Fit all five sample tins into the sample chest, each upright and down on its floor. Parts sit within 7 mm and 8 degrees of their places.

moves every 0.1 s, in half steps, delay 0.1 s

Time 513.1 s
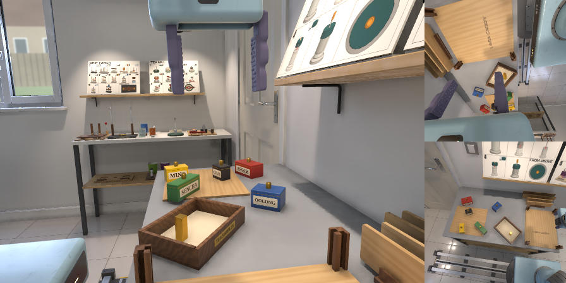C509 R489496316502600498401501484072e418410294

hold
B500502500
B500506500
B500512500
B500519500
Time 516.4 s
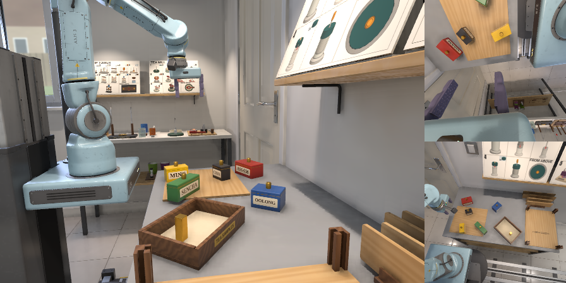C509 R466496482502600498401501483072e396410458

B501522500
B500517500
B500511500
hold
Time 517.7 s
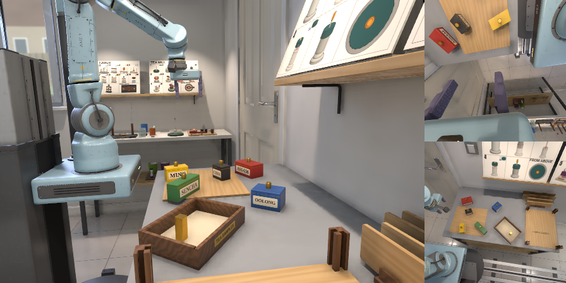C509 R465497492502600498401501483072e395411470

R500550500e502542502
R500552500e505542503
R500546500e502542502
R500540500e498542500
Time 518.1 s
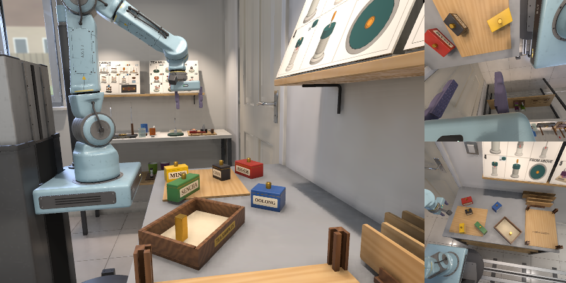C509 R465507492501600498401501483072e395420470

R500542500e498542500
R500540500e500542498
R500540500e500542498
R500542500e500542500
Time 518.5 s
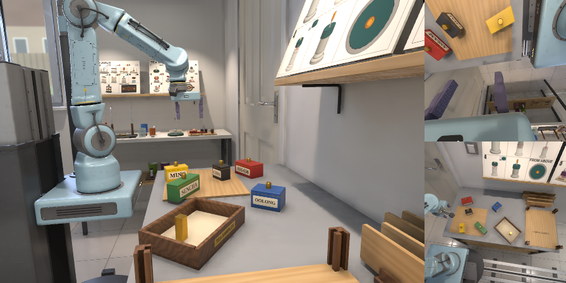C509 R465516492501600498401501483072e395429470

R500542500e500542500
R500534500e497542496
R500522500e493536495
hold
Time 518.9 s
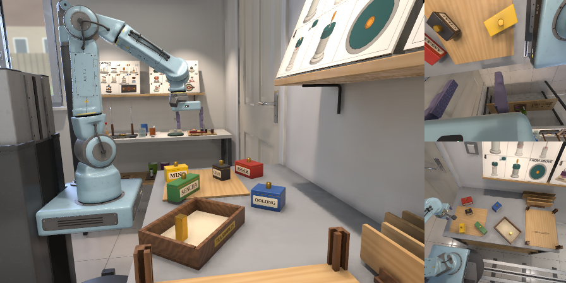C509 R465525492502600498401501483072e395438470

hold
hold
hold
hold
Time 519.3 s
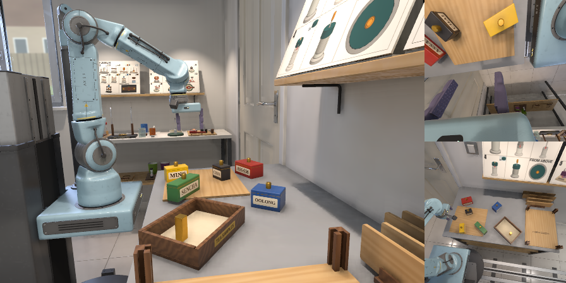C509 R465526492502600498401501483072e394440470

R522506497496494499462
R548510496489486498500
R565514497485478497500
R566514494483474495500
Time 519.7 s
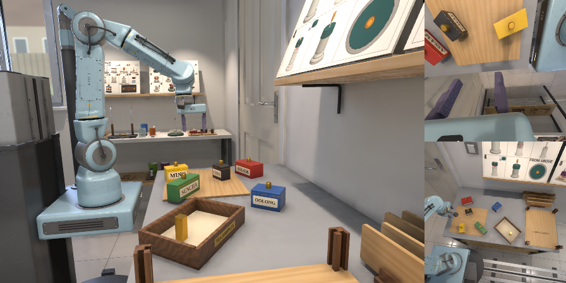C509 R472527491503600493403501476056e399440474

R570516494480472494500
R572516493480472492500
R572514493480470492500
R573514495481470490500
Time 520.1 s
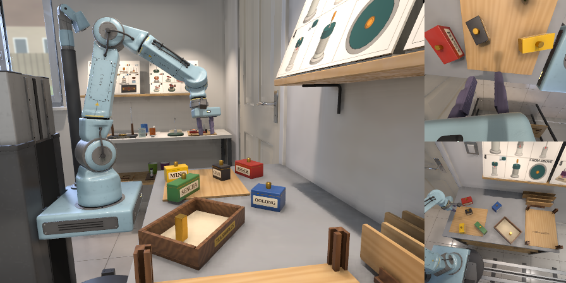C509 R487530490510598481410501456034e411442484

R574514495481470488500
R573514495483472487500
R573514497483472487500
R573514497483472487500
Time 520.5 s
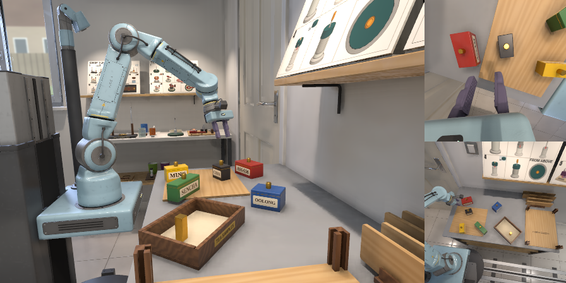C509 R503534489523593471422500438034e421445492

R571518497485470485500e539520531
R569524496487470484500e537520531
R565532497487470484500
R557540498488474484500
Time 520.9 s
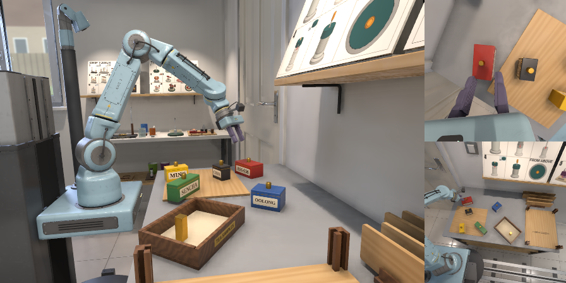C509 R518538488539586468437500422034e430449498

R539544500493482487500
R520542500497490495500
R506526501500496498500
hold
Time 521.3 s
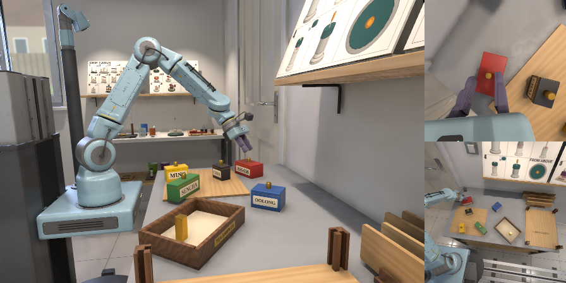C509 R526547488548582469447499415034e437454504

R500500500
hold
R500502500
R502514500
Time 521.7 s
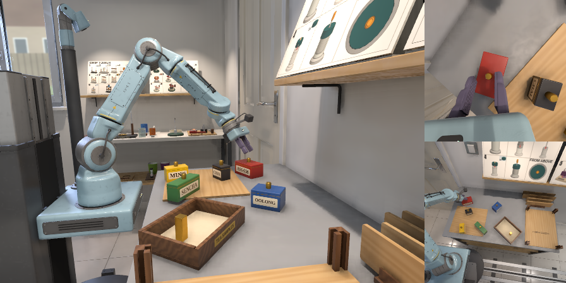C509 R526548488549582469447500415034e438455504

R506526499
R506532501
R505528503500500500495
R505520505
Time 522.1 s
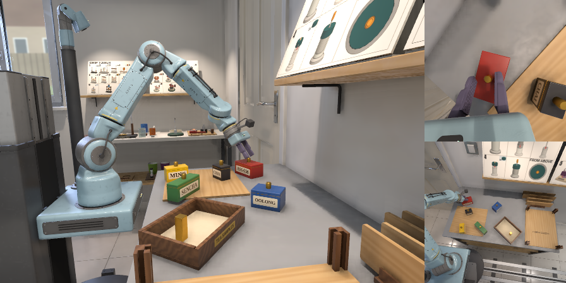C509 R527553488549582469447500415034e442458507

R506514507500500500485
R504508507
R503504505500500500484
hold
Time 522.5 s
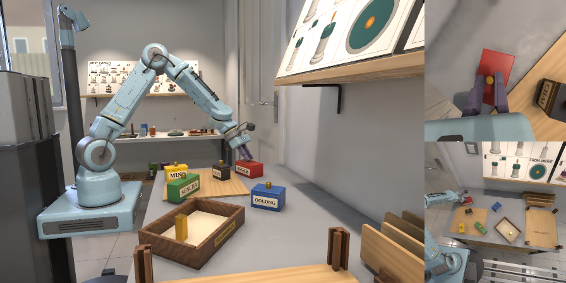C509 R528555490549582469447500415017e443459509

R500502502
R500502502
hold
hold
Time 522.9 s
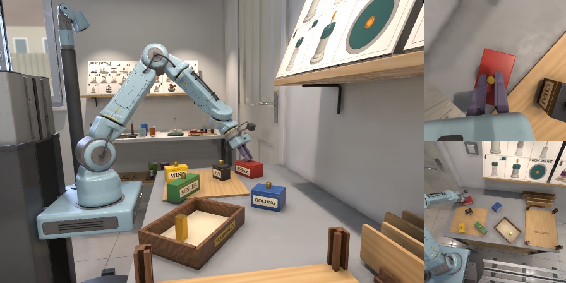C509 R528555490549582469447500415013e443460509

R500474498500502500500
R498446492500504500500
R490424471500514500500
R483424446500522500500
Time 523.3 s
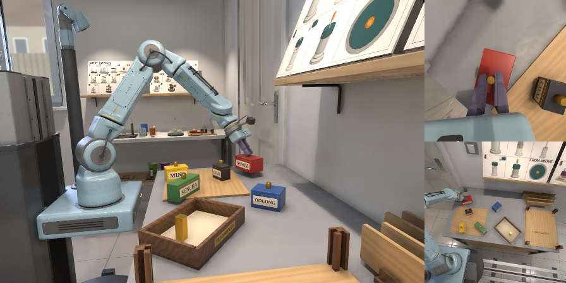C509 R528548489548582468445500417013e440457506

R473440422500528500500
R468464405500528500500
R466484397500528500500e487490476
R465492391500530500500
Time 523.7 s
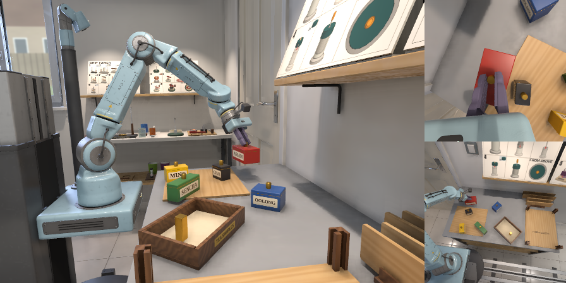C509 R522537471540582459429500430013e434451498

R466500395498528500500
R463498393500528500500
R464498395500528500500
R464500395500528500500
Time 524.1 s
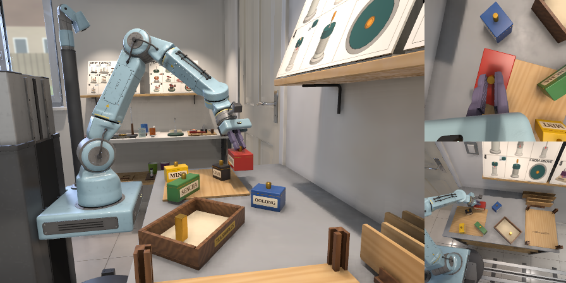C509 R514537448531582452416500446013e434450492

R464500395500528500500
R463498393500528498500
R464498397498528500500
R464500395498528500500
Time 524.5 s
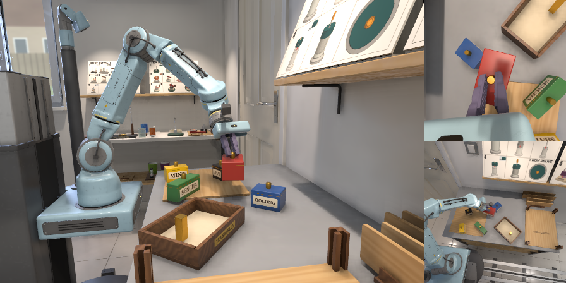C509 R507537425520582446406500466013e436450485

R464500395500528500500e528510470
R464500395500528500500
R464498395500528500500
R462500396500528500500
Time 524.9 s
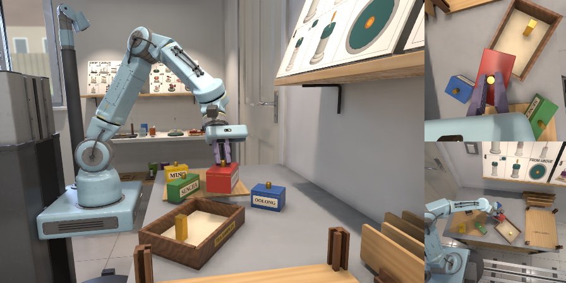C509 R499537402508582443401500486013e442452478

R463500401498526500500
R467500409498524500500
R475506430500516498500
R484510450500506498500
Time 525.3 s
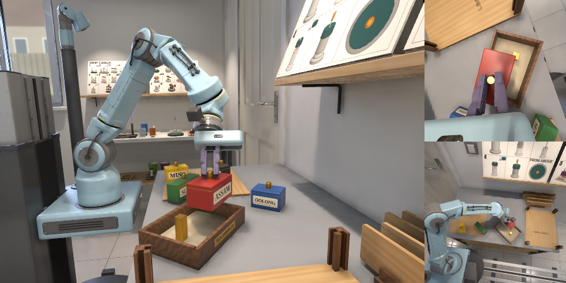C509 R492537381497582443400500506013e448456467

R493508475
hold
hold
hold
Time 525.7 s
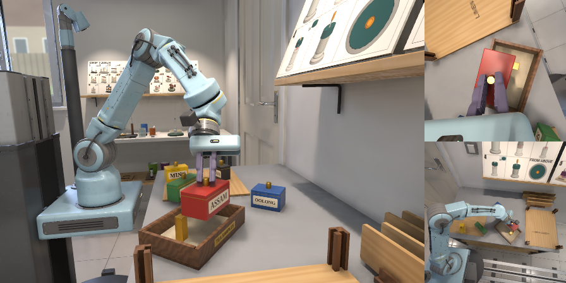C509 R490539377496582443400500507013e450458463

hold
R503500504
R505502505500502502500
R505504505
R502508502
R500510500
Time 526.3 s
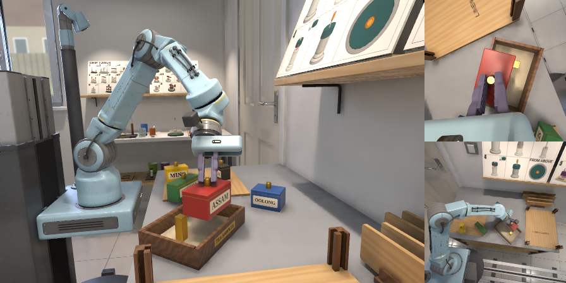C509 R491539377495582443400499508013e451458463

R500512500
R500510500
R500510500
R498510502
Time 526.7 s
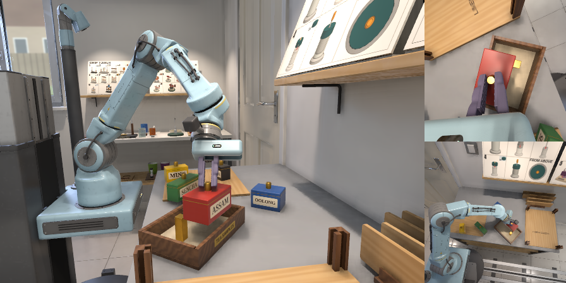C509 R491542377495582443400499508013e452459463

R496510503
R496510503
R498510500
R500510500
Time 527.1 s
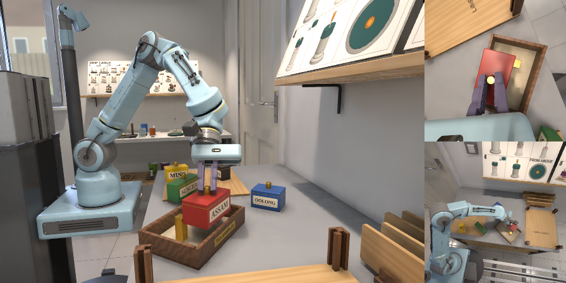C509 R491544378495582443400499508013e453460463

R500510500
R498510500
R500510500
R500510500
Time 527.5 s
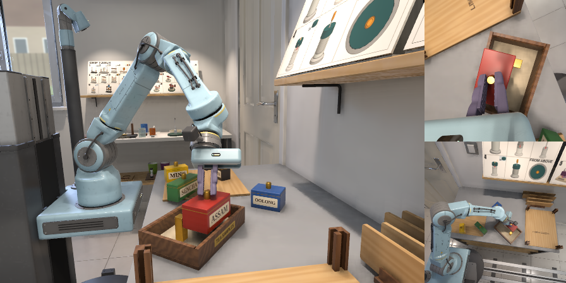C509 R491546378495582443400499508013e454461463

R500510500
R500510500
R502510500
R500510500
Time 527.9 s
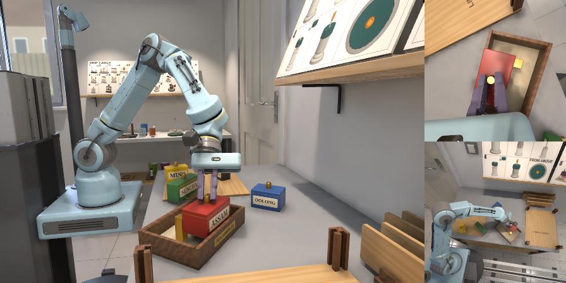C509 R491549378495582443400499508013e455462463

R500510500
R500510502
R502512502e511508504
R500512500e511508504
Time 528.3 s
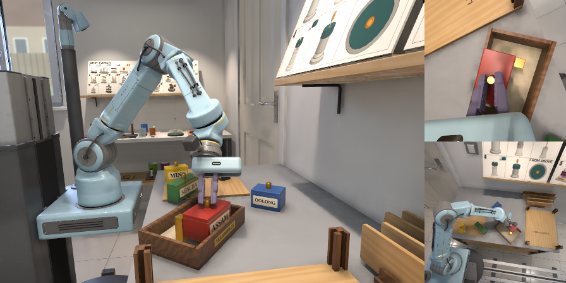C509 R491551378495582443400499508013e457463462

R500510500
R500508498
R500508500
R500506500
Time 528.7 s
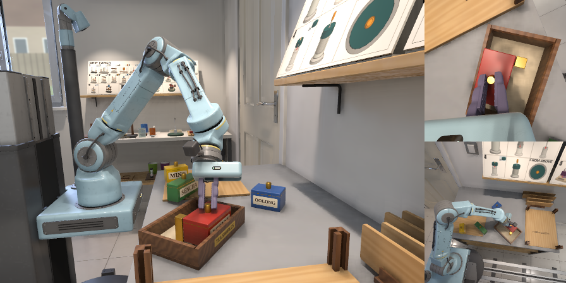C509 R491553378495582443400499508013e459464463

hold
R500500500500500500500
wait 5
R498500500500500500514
R498500500500500500516
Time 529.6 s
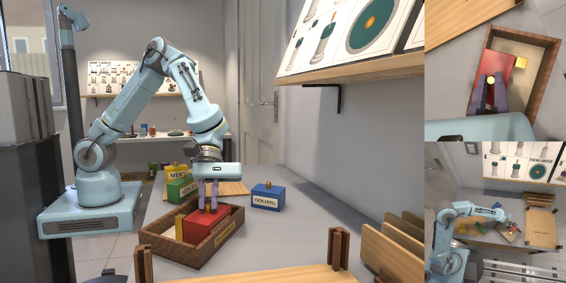C509 R491554378495582443400500508013e459464463

R498498500
R498494500500500500509
R495474503
R494456511500498500500
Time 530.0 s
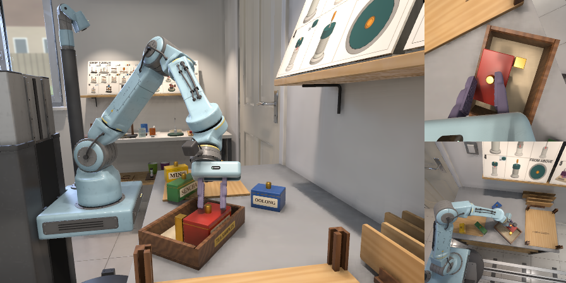C509 R490552378495582443400500508033e458464463

R502458538500486500500
R510472567500474500500
R512486585502468500500
R512496587502464500500
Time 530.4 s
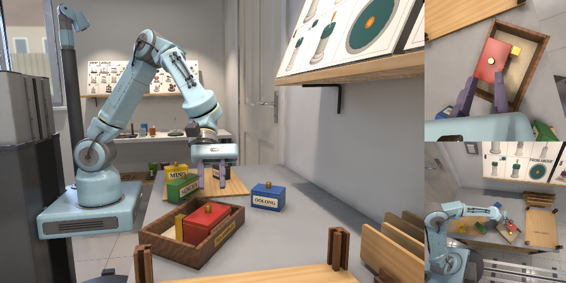C509 R491545388503582442400500494033e450457468

R512500587500462502500
R512500589500462502500
R512500587502464500500
R512500589502464500500
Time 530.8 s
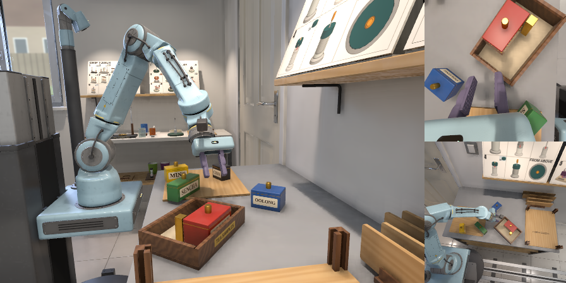C509 R493544407519582446406499466033e440451476

R513500591502462500500
R512502589500462500500
R510500588500462500500
R513500591502462502500
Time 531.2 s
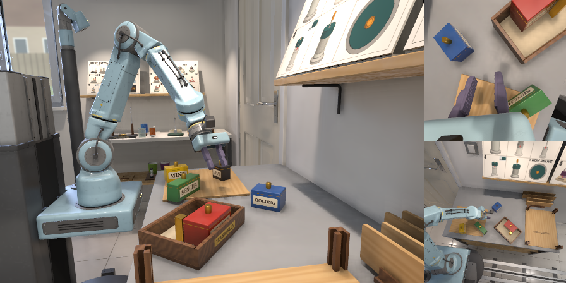C509 R496545427533582454419500441033e430447482

R511500592502462502500e468490515
R511502592500464500500e473492516
R511500594500464500500e473492510
R511500590502462502500e474494503
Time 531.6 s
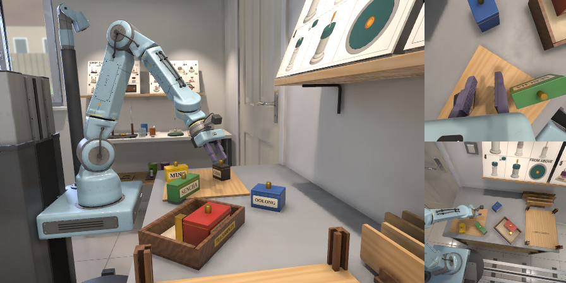C509 R498545447544583465439500421033e423445485

R511502590502462502500e480496502
R511504590500464500500e486496503
R507512574500474500500e499500513
R506518558502482502500e509506523
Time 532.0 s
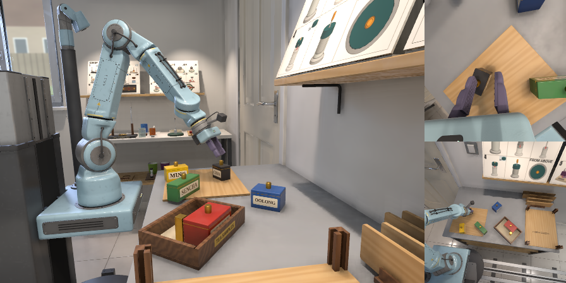C509 R500545466551583479462500407033e419444486

R502514530e508504517
R500504510500498500500e503500504
hold
hold
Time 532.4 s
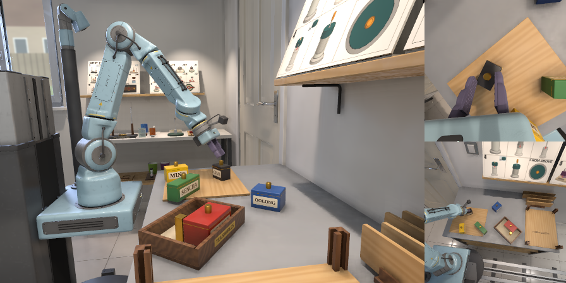C509 R500547471552584482467500406033e420444490

hold
R502506502
R505514505
R506522507
R504524507500500500495
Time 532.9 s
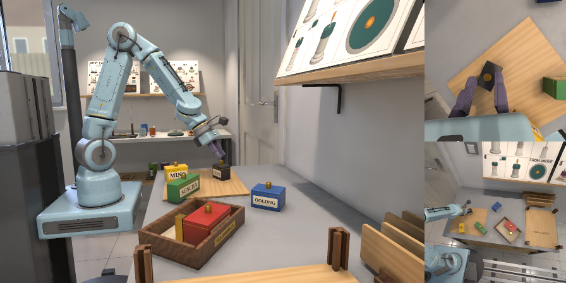C509 R501549472552584482467500406033e422445491

R504522507
R504514507500500498488
R503508505
R501504506500498500484
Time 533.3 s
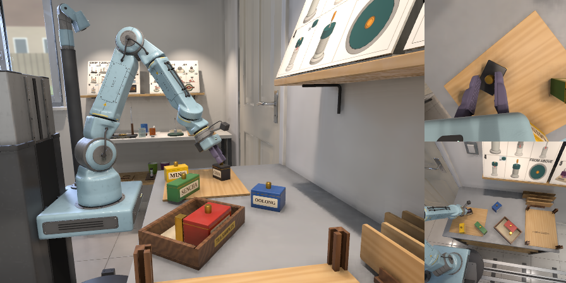C509 R502553473552583482467500406022e426448497

R501500504
hold
R500500502
hold
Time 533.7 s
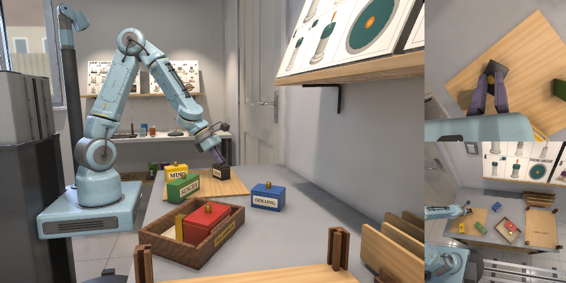C509 R502554474552583482468500405013e426448498

hold
R500474498500502500500
R498448490500506500500
R489432468502516500500
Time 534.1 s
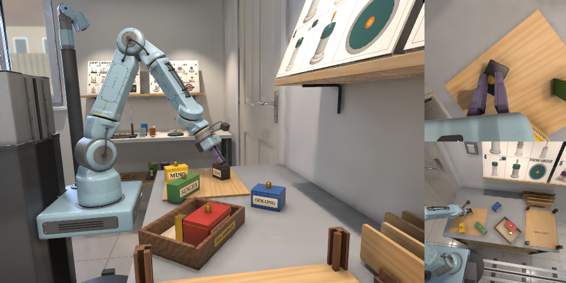C509 R502552474552583482467500406013e425447496

R482432442500526500500
R471448418500530500500
R467470403500532500500
R466488397500532500500
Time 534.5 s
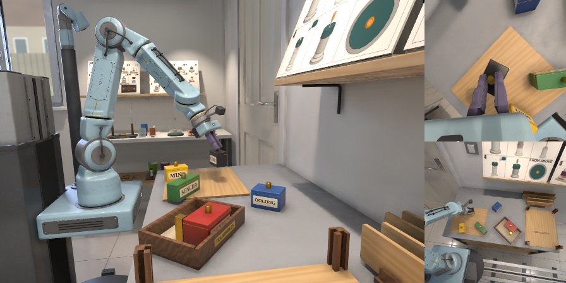C509 R498538463549583474452500412013e413442482

R466496397498532500500
R464498395498532500500
R464500395500532500500
R464500395500532500500
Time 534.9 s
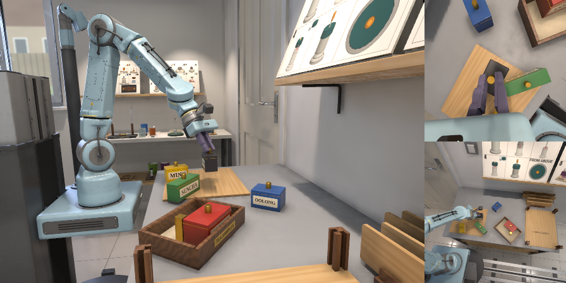C509 R491537440541583463433500426013e411441478

R466500397500532500500
R464500397500532500500e532508495
R463500393498532500500
R464498395498532500500
